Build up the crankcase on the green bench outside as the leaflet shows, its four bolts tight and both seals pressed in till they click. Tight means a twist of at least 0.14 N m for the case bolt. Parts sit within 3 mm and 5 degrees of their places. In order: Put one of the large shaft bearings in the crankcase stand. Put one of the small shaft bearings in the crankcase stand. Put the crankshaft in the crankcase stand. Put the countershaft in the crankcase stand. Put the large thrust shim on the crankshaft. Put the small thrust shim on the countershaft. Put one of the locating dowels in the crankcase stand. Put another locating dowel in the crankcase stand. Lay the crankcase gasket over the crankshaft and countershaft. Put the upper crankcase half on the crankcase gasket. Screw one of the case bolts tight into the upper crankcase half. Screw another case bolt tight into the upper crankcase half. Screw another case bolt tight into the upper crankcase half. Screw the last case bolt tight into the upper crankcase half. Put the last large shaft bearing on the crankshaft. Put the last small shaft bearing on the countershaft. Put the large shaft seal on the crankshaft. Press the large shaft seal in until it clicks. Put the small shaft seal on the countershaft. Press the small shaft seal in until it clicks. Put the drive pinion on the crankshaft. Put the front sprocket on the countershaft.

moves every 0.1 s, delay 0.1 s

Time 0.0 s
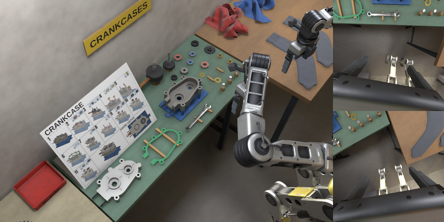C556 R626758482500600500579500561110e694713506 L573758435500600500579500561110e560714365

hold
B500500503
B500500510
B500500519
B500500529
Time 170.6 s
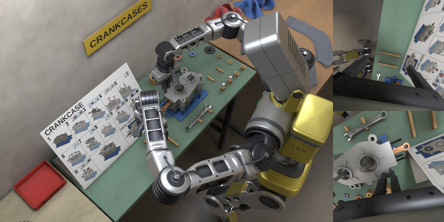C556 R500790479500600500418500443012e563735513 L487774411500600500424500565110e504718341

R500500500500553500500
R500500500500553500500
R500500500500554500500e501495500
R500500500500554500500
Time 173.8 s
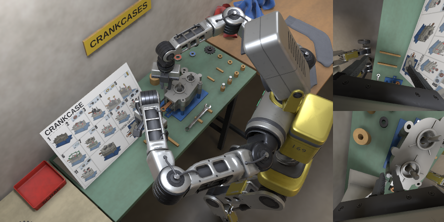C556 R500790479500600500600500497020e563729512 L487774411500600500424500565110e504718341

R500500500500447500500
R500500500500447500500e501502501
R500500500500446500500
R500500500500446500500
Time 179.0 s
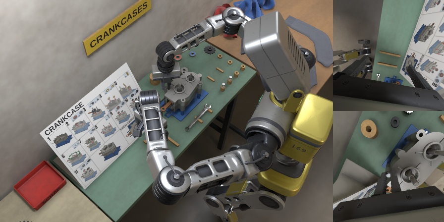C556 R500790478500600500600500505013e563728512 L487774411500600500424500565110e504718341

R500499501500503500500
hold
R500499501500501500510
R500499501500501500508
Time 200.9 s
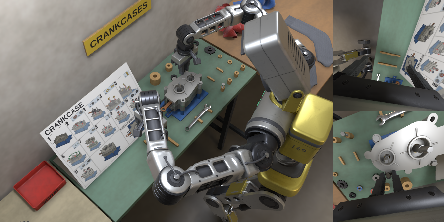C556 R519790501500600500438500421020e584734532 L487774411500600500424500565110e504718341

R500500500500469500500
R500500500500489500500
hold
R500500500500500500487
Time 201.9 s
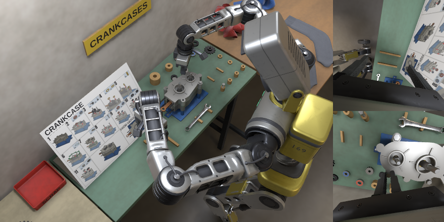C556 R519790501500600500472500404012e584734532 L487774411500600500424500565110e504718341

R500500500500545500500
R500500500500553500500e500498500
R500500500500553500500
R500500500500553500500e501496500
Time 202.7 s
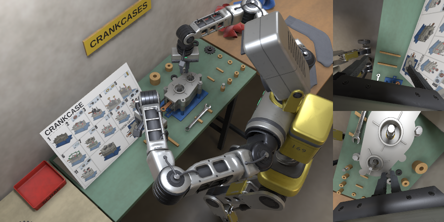C556 R519790501500600500400500505012e584734532 L487774411500600500424500565110e504718341

R499500499500554500500
R499500499500553500500
R499500500500553501500e501496500
R499500500500553501500
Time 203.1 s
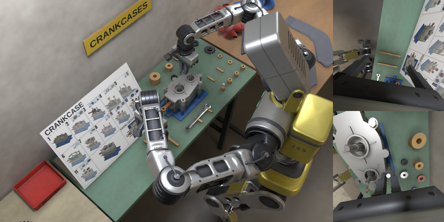C556 R519790501501600500434500576012e584733532 L487774411500600500424500565110e504718341

R499500500500553500500
R499500500500553500500e501496500
R499500500500554501500
R499500500500554501500
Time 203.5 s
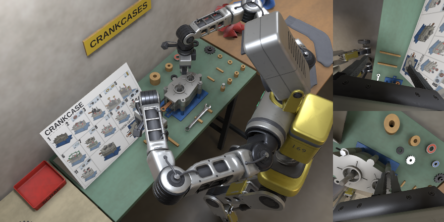C556 R519790501501600500509500600012e584731532 L487774411500600500424500565110e504718341

R499500500500553500500e500495499
R499500500500553500500
R499499500500553500500
R499499500500554501500
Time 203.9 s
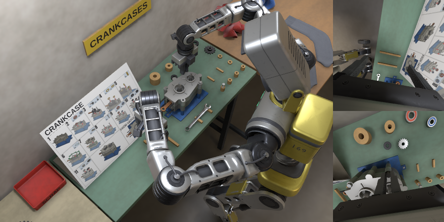C556 R519790501500600500578500563012e584729532 L487774411500600500424500565110e504718341

R499499500500554501500e502494500
R499499500500553500500
R500499500500553500500
R500499501500553500500
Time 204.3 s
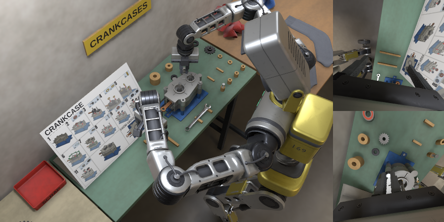C556 R519790501500600500599500487012e584728531 L487774411500600500424500565110e504718341

R500499500500550500510e500495499
R500499500500531500508
R500499500500511500500
hold
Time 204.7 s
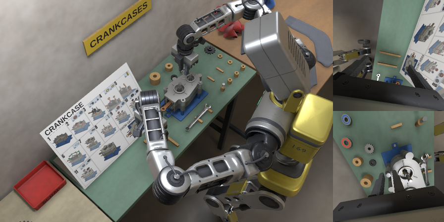C556 R519790501500600500570500429021e584726531 L487774411500600500424500565110e504718341

R500501501500496500500
R500500500500477500500
R500500500500458500500
R500500500500449500500e499503500
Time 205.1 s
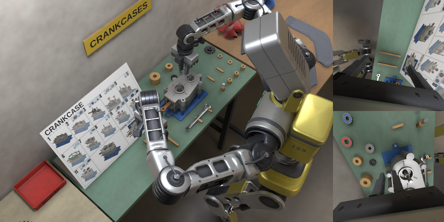C556 R519790501500600500579500438020e584727531 L487774411500600500424500565110e504718341

R500501500500447500500
R500500500500446500500
R500500500500446500500e501502501
R500500500500447500500
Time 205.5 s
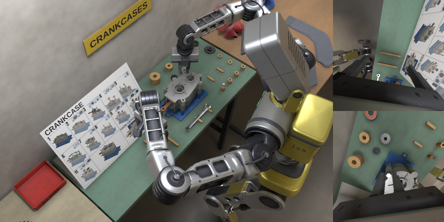C556 R519790501500600500599500512020e584729532 L487774411500600500424500565110e504718341

R500500500500447500500
R500500500500447500500
R500500500500447500500e500501500
R501500500500446500500
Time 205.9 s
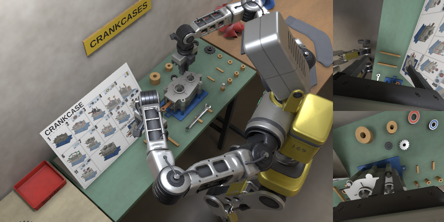C556 R519790501500600500560500580020e584731532 L487774411500600500424500565110e504718341

R500500500500446500500
R500500500500447500500e499503500
R500500500500447500500
R500500499500447500500
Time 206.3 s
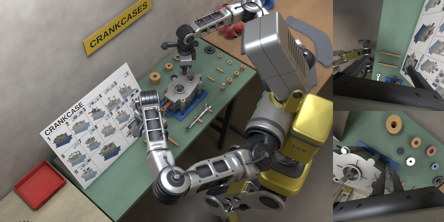C556 R519790501500600500484500599020e584732532 L487774411500600500424500565110e504718341

R500501500500447500500e500501500
R500500500500446500500
R500499500500446500500
R500500500500447500500e500500500
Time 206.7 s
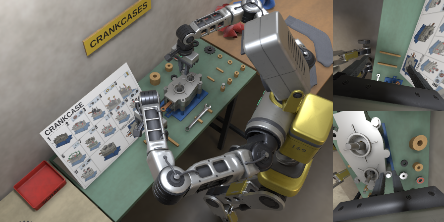C556 R519790501500600500418500557020e584733532 L487774411500600500424500565110e504718341

R500501500500447501500
R500500500500447501500
R500500500500447500500
R499500500500447500500e500500500
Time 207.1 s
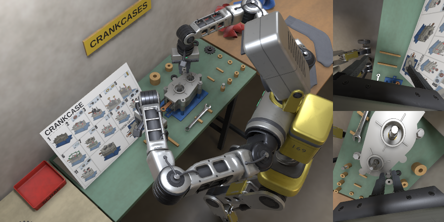C556 R519790501500600500402500480020e584734532 L487774411500600500424500565110e504718341

R500500500500447500500
R500500500500447500500
R500500500500450500500
R500500500500469500500
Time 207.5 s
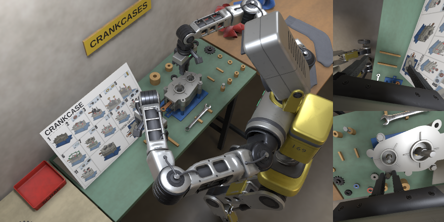C556 R519790501500600500446500416020e584735532 L487774411500600500424500565110e504718341

R500500500500489500500
hold
R500500500500500500487
hold
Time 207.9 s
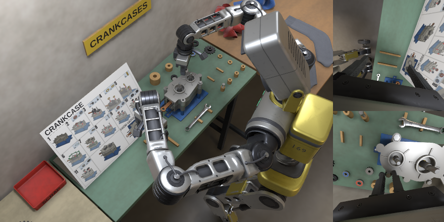C556 R519790501500600500472500404020e584735532 L487774411500600500424500565110e504718341

hold
hold
hold
hold
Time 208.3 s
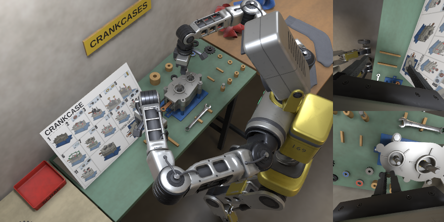C556 R519790501500600500472500404012e584735532 L487774411500600500424500565110e504718341

R500500500500523500500e501495500
R500500500500545500500
R500500500500552500500
R500500500500553500500
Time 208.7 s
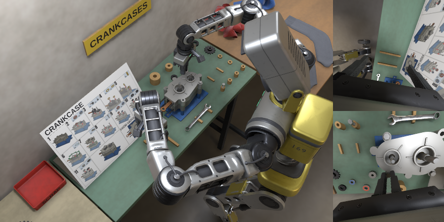C556 R519790501500600500442500418012e584734532 L487774411500600500424500565110e504718341

R500500500500553500500e499495499
R500500500500553500500
R500499500500553500500
R500499500500554500500
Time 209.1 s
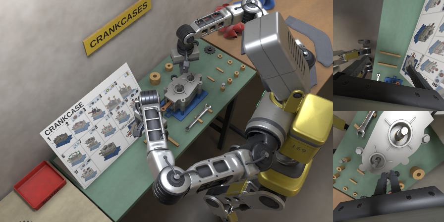C556 R519790501500600500401500485012e584733532 L487774411500600500424500565110e504718341

R500499500500554500500e499496499
R499499500500553500500
R499499500500553500500
R499499500500553500500
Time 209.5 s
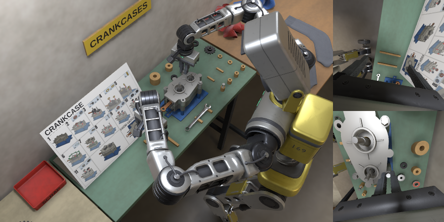C556 R519790501500600500421500561012e584732532 L487774411500600500424500565110e504718341

R499499500500553500500e499496499
R499499500500554500500
R499499500500554500500
R499499500500553500500e500494499
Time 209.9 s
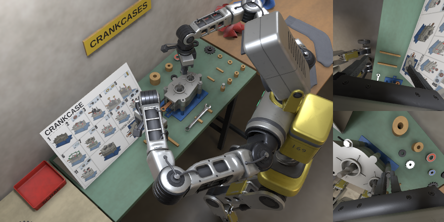C556 R519790501500600500489500599012e584732532 L487774411500600500424500565110e504718341

R499499500500553500500
R499499500500553501500
R499499500500553501500
R499499500500554500500e500495499
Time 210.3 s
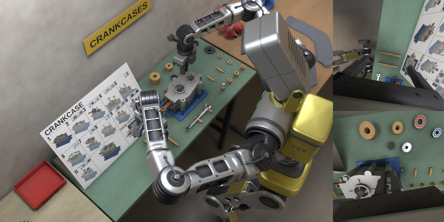C556 R519790501500600500564500577012e584730532 L487774411500600500424500565110e504718341

R499499500500554500500
R499499500500553500500
R499499500500553500500
R500499500501553500500e500494499
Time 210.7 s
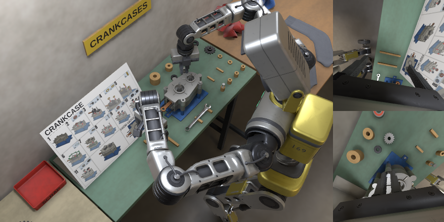C556 R519791501500600500600500507012e584729532 L487774411500600500424500565110e504718341

R500499500501553500500
R500499500500550500510
R500499500500531500508
R500499500500511500500
